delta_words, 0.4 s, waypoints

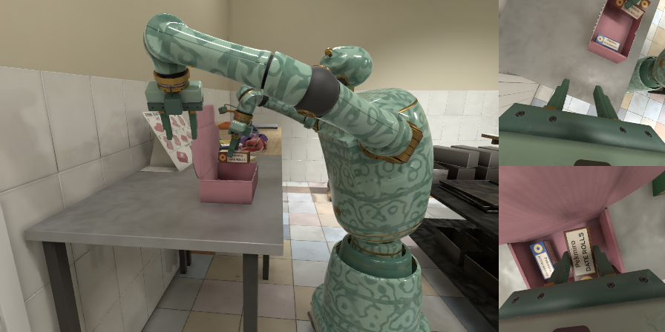R -63 200 991, -30 95 8, 21 -2 98, 42. L -158 84 644, -3 88 47, 100 -1 8, 46. Base. Camera 1131, 0 25 97, 100 0 0

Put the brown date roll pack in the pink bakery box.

R left 7 down 50 near 56 ccw 6 close 6 L right 0 ccw 1 B500500501
